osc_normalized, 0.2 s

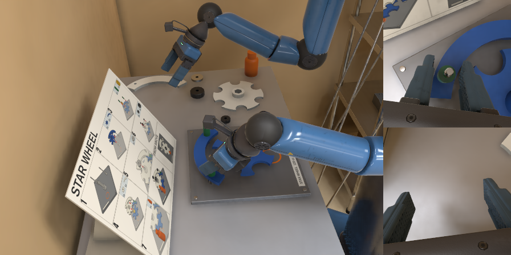R 532 -279 965, 61 15 -77, 24 -97 0, 89. L 436 95 927, 48 -39 -79, -64 -77 0, 34. Base. Camera 473 755 1611, 0 -76 -65, -100 5 -7

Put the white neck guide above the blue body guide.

[0.113, -0.120, -0.027, -0.055, 0.146, 0.021, -0.89, -0.080, 0.059, 0.164, 0.000, 0.000, 0.000, 0.09, 0.000, 0.000, 0.000]
